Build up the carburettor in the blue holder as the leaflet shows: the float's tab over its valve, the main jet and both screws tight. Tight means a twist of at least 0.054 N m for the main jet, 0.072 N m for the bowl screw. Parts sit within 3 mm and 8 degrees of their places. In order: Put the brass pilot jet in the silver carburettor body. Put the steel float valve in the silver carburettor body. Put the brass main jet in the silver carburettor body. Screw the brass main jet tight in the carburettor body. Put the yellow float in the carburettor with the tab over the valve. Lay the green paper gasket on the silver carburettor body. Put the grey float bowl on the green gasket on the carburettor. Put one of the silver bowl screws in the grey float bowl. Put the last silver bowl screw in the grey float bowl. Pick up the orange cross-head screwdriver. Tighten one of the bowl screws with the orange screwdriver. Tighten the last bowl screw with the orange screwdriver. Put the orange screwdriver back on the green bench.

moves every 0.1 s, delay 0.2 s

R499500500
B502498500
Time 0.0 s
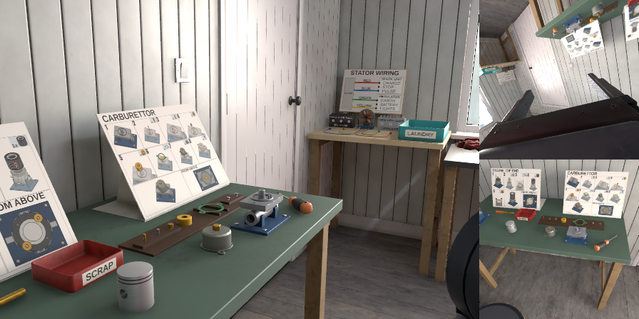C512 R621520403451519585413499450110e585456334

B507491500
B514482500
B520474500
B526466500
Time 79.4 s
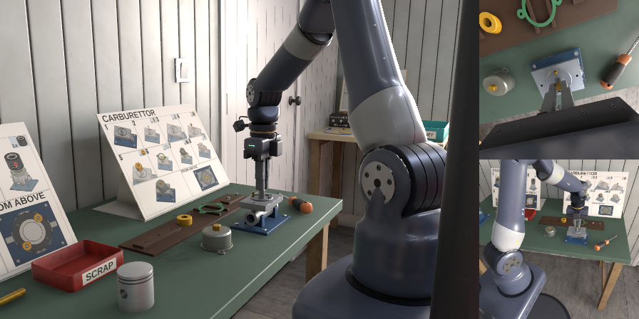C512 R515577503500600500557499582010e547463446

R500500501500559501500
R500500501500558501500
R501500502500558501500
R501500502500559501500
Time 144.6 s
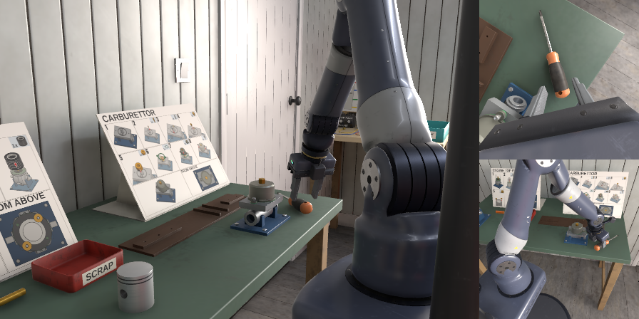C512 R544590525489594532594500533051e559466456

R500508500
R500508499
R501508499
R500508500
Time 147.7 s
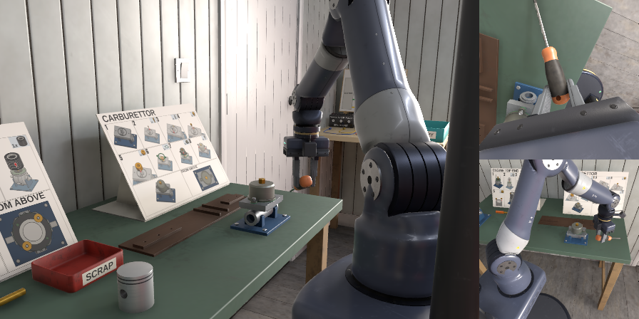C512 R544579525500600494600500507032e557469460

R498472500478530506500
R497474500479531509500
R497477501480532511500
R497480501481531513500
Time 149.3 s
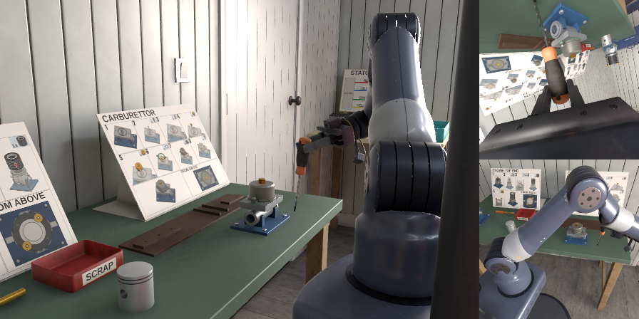C512 R541555527410529468533500406032e581487479

R499507499506500482500
R499510499510500472500
R500511500512500466507
R502512500514501463500
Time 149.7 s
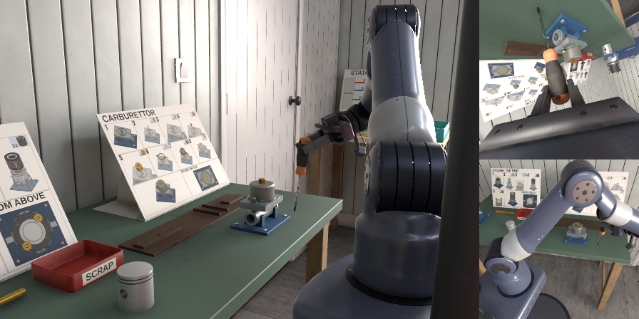C512 R541556527414540469533500406033e579483477

R502511500514501462507
R503509500514500461507
R504509501513500462500
R503507501511500469500
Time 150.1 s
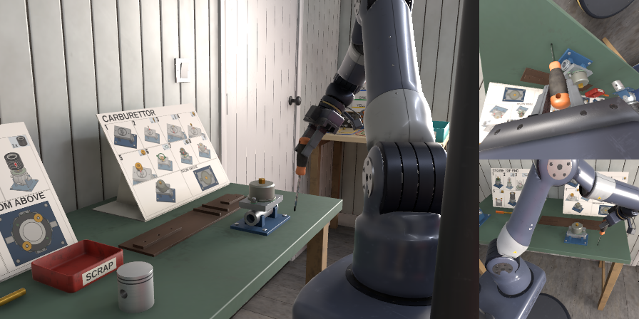C512 R541560527452586483533500406031e569471464

R503506500508500477500
R502505500504500487500
hold
hold
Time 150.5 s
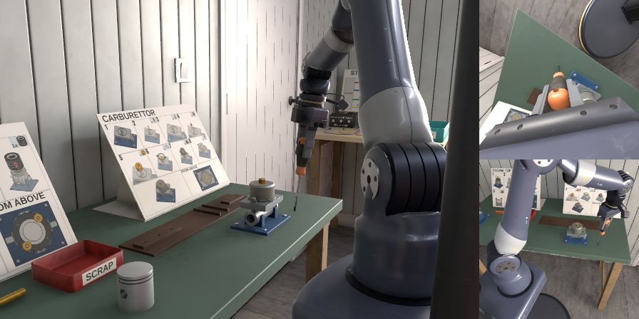C512 R543561528489599497533501406031e561465455

R501504500500500499490
R501503500
R501500499
R501496499
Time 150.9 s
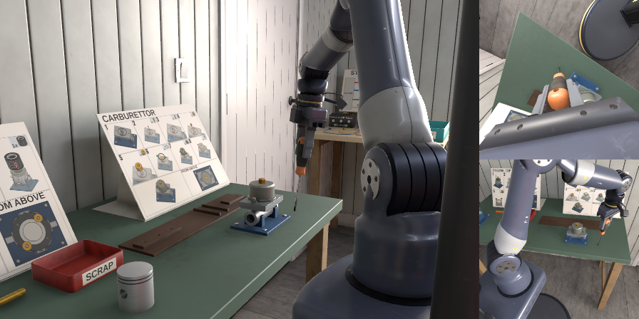C512 R543561528490599497533500406031e560465454

hold
R500497500
hold
hold
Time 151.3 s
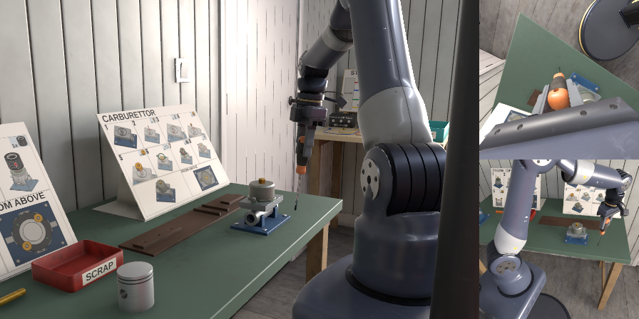C512 R543560528491600497533500406031e560465454

R499492499501495500500
R498486498501488500500
R495482496502473500500
R493480495504458500500
R492480495505452500500
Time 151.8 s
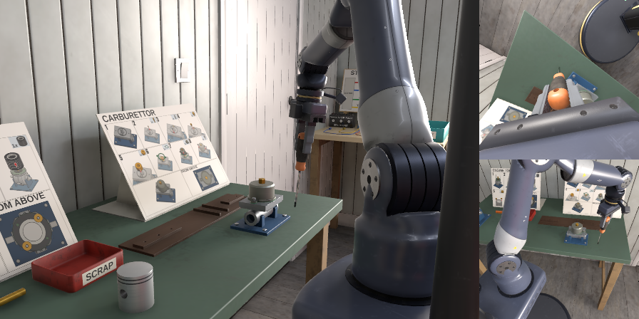C512 R542558528491600497538501408031e560464453

R492483495504451500500
R492485495503450500500
R493486496504450501500
R493487495504450501500
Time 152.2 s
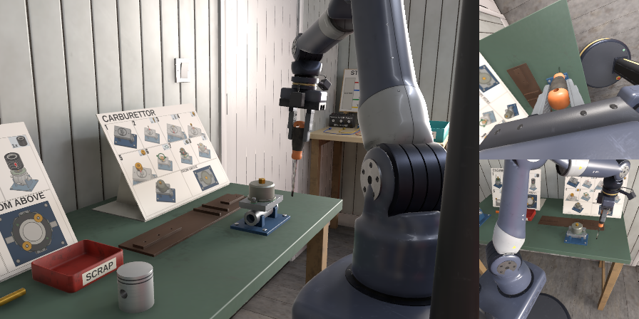C512 R539549526493600497590505456031e559462449

R492487495503450500500
R492487495503450500500
R492488494503450500500
R492488493503451500500
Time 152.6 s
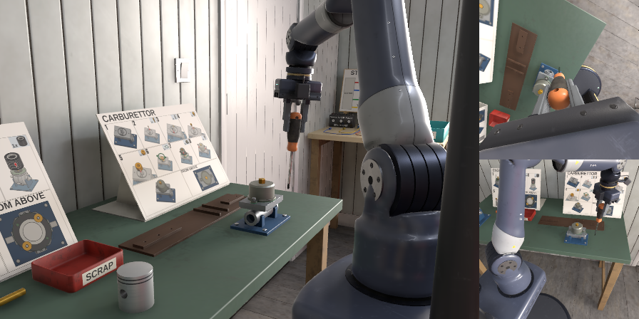C512 R535543524494600497595507531031e558461446

R492488493503450500500
R492489493503451500500
R491489493502450500500
R490489492502449500500
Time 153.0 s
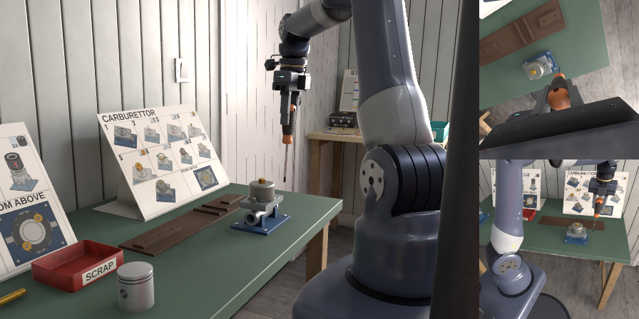C512 R532539522495600497556505583031e557460443

R490490491502450500500
R489490490502450500500
R487491489502450500500
R485494488501454500500
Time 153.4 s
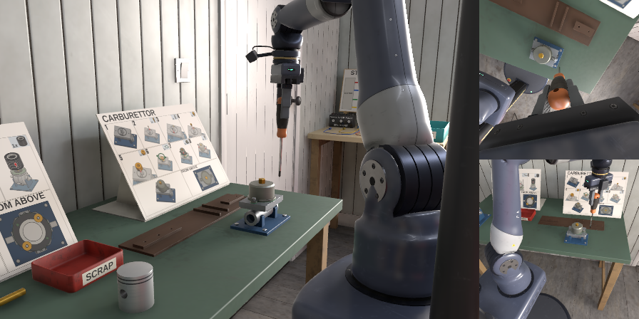C512 R527534518497600497473502596031e556459440

R486500488501462500500
R491510492501477501500
R498516497
R500514500
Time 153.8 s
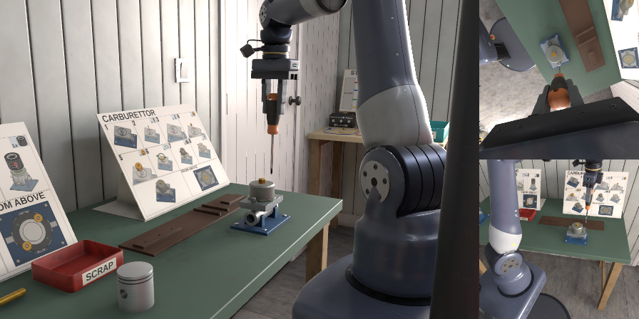C512 R521532513499600498418500558031e555458437

R500509500500500500500
R500504499
hold
R501499500
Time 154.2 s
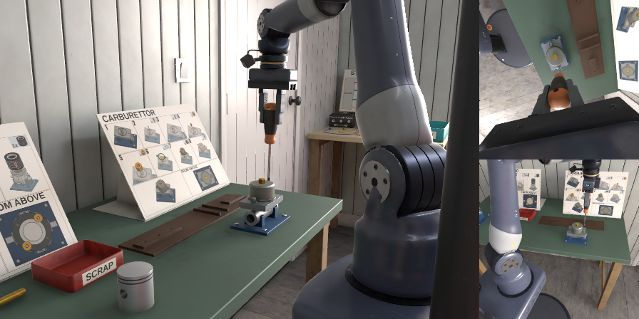C512 R520538513498600498415499552031e554458438

R501499500
hold
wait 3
R500506500
R501512500
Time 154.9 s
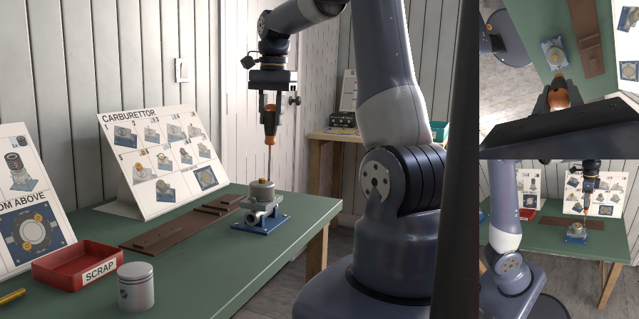C512 R520538512498600498415499552031e554458438

R501511500
R500506500
hold
hold
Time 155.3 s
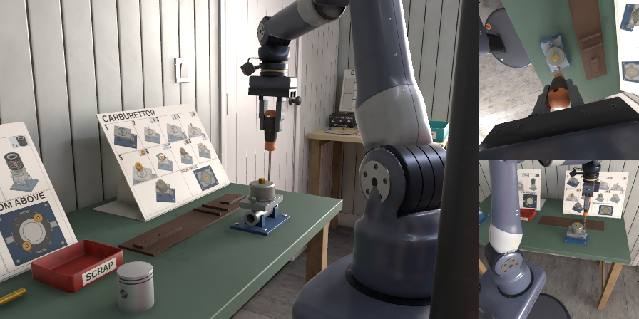C512 R520542513498600498415500552031e554459439

hold
R501502499500521500500
R501502499500544501500
R501502499500554501500
R500502499500556500500
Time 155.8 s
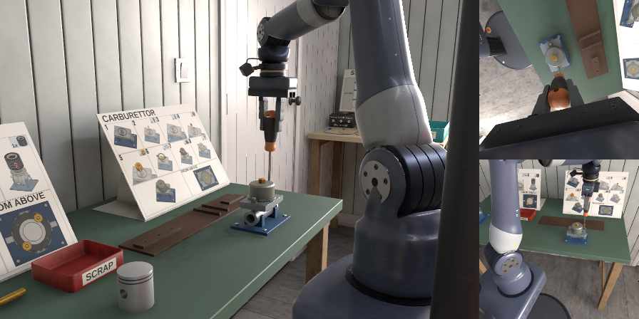C512 R520542512498600498422500562031e554459439

R500502499500557500500
R500502499500558501500
R500502499500558501500
R499502499500558501500
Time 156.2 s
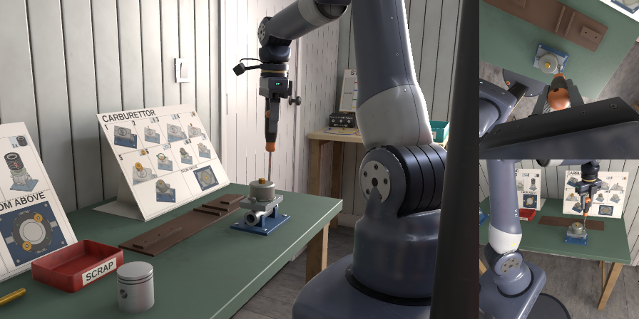C512 R520542512498600500494500600031e555458437

R499502500500557501500
R500502500500558501500
R500502500500558501500
R499502500500558501500
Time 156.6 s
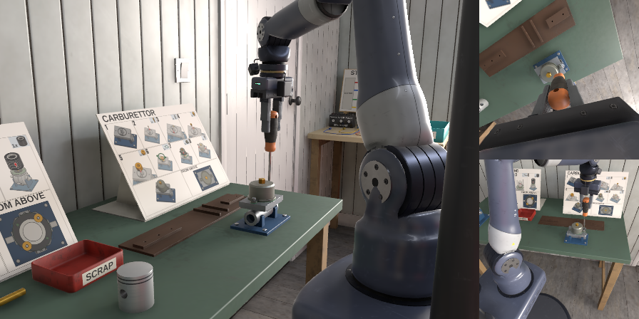C512 R520542511499600502573500569031e555458436

R499502501500558500500
R499502501500558500500
R500502501500558500500
R501502501500558501500
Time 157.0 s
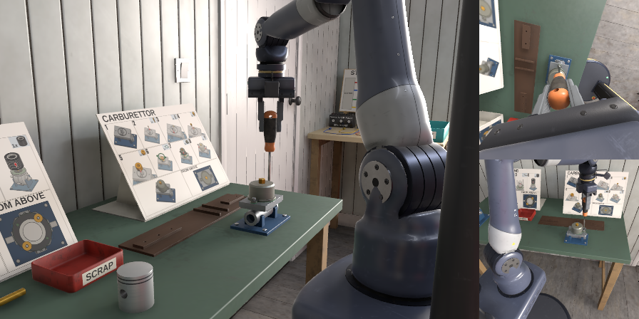C512 R520542511501600502599499489031e554458437

R501502501500558500500
R500502501500558500500
R501502501500558500500
R501502501500557500500
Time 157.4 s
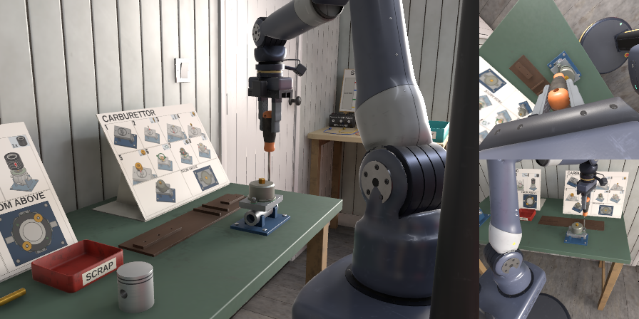C512 R519542512502600501556500417031e553459438

R501502501500556500500
R501501500500550500500
R501499500500531500500
R501496500500508500500
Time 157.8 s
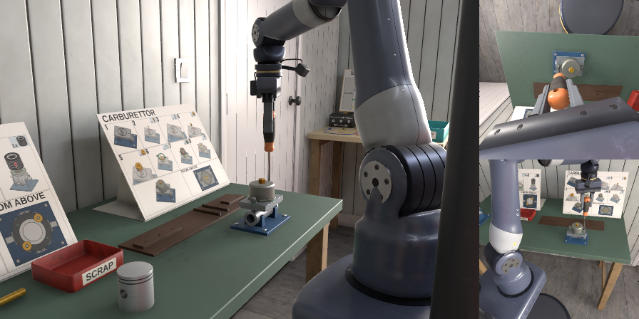C512 R519542512502600499473499404031e553459439

R501496500500485500500
R501497499500467499500
R500499499501453499500
R500499499501446500500
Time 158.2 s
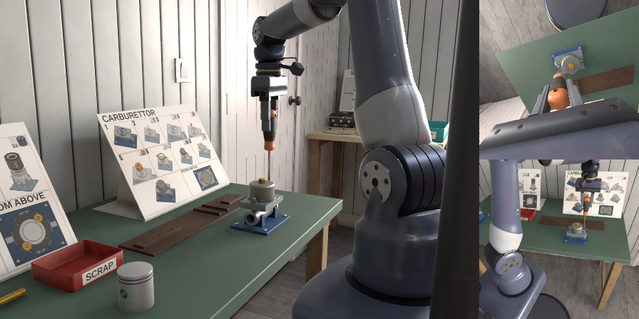C512 R520541513502600498458499409031e553459439

R500499498500443500500
R501499498500442500500
R501500499500441500500
R501500499500441499500
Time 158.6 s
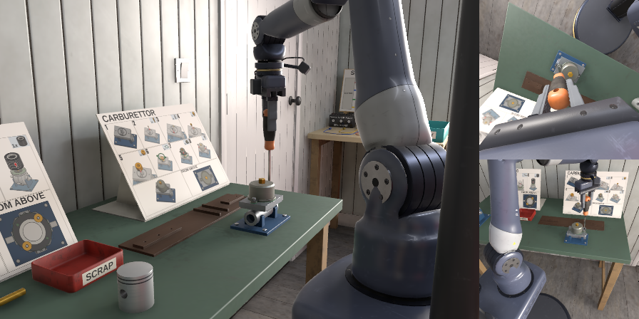C512 R519541512503600501534500406031e553459438

R501499499500442499500
R501499499500442500500
R502499499500442500500
R502499500501442500500
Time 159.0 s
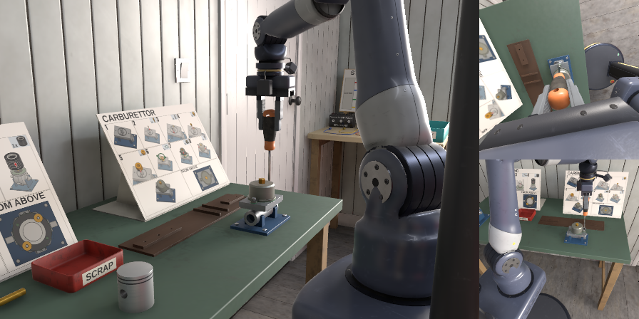C512 R520541512501600502595499468031e554458437

R501499500501443500500
R501500500500442499500
R502500500500442499500
R502500500501441500500
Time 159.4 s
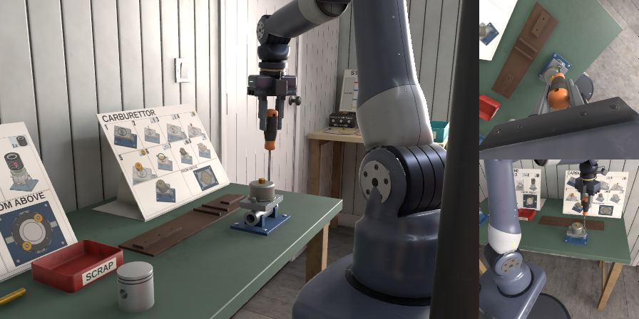C512 R520541512498600503585500553031e555458436

R501499500501442500500
R500499500500442499500
R500499501500441499500
R500499501501442500500
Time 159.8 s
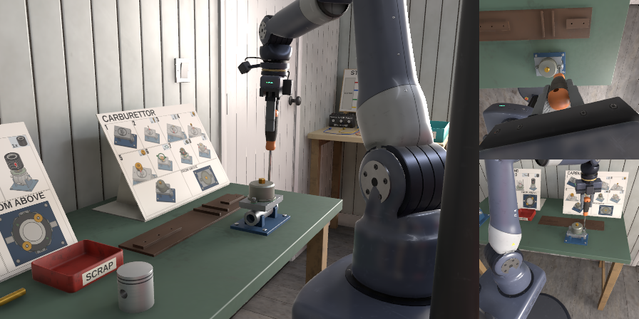C512 R520541512497600501524500597031e555458437

R500500501501445500500
R500500500500450500500
R500503500500469500500
R501505500500490500500
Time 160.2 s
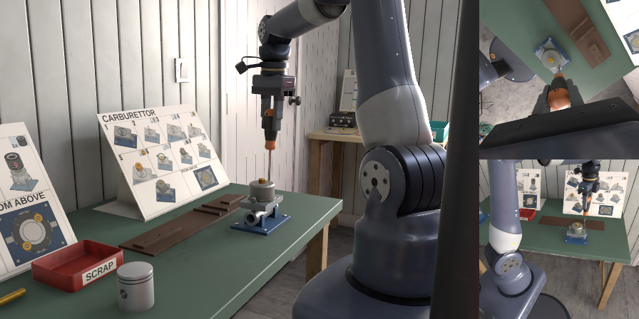C512 R520541512498600499432500574031e554459438

hold
R500502499
hold
hold
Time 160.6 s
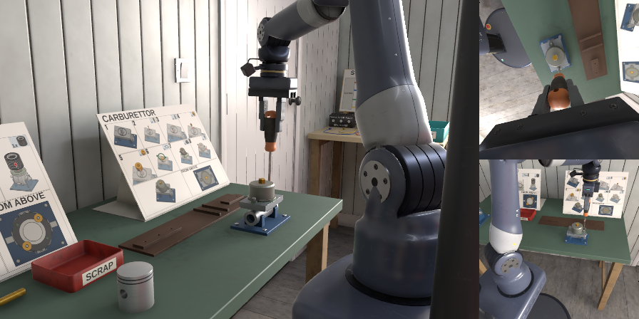C512 R520542513498600498415500552031e554459439

R501502499500522500500
R501502499500544500500
R501502499500554501500
R501502499500557501500
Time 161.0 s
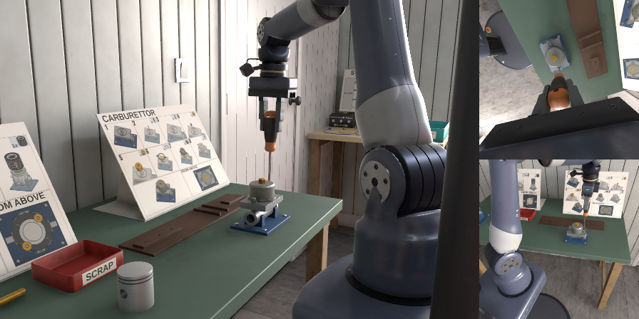C512 R520542512498600498422500562031e554459439

R500502499500559501500
R499502499500558500500
R499502499500558500500
R500502500500558501500
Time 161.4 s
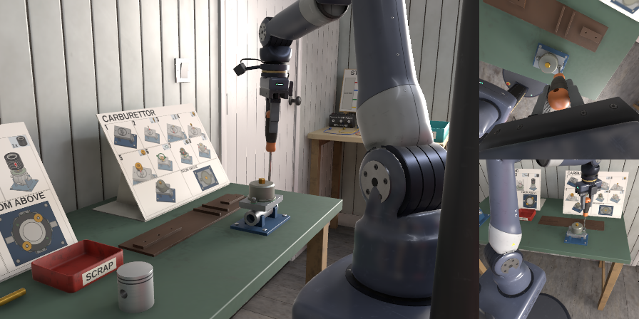C512 R521542512497600500494500600031e555458437

R500502500500558501500
R500502500500558501500
R500502500500558501500
R500502500500559501500
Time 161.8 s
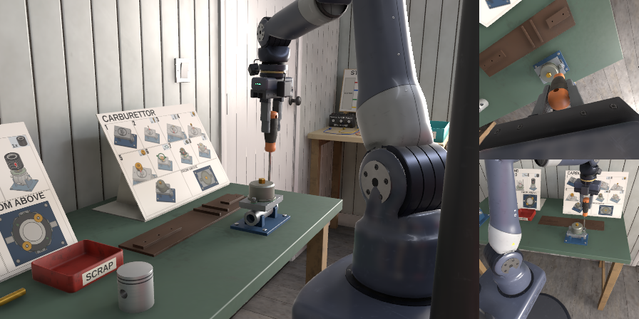C512 R520542512499600502573500569031e555458437

R499502501500559500500
R499502501500558500500
R500502501500557500500
R501502501501558501500
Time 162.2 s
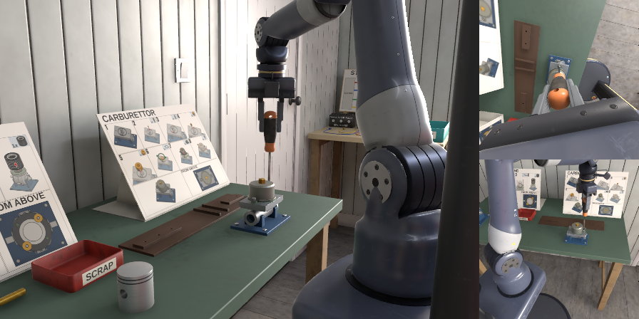C512 R520542511500600502600500499031e554458437

R501502501500558500500
R500502501500559500500
R500502501500559500500
R501502501500558500500
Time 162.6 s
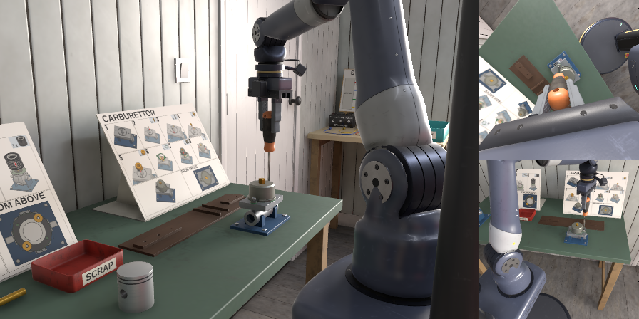C512 R519542512502600501555499417031e553459438

R501502501500555500500
R501501500500550500500
R501499500500531500500
R501496500500508500500
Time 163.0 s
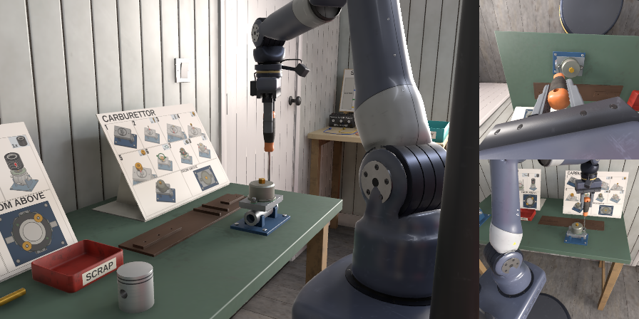C512 R519542512502600499473499404031e553459439

R501496499500485500500
R501497499501467500500
R500499499501453500500
R500499499500446499500
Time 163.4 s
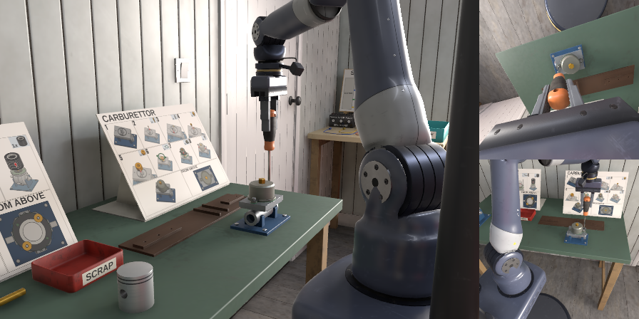C512 R519541513502600498453499412031e553459439

R500499499500443499500
R501499499500442500500
R501500498500441500500
R501500498500442500500
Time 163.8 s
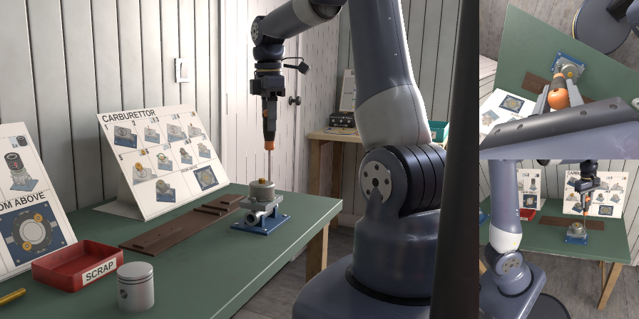C512 R519541512503600501534500406031e553459438

R501499499500442500500
R502499500501442500500
R502500500501441499500
R501499499500442499500
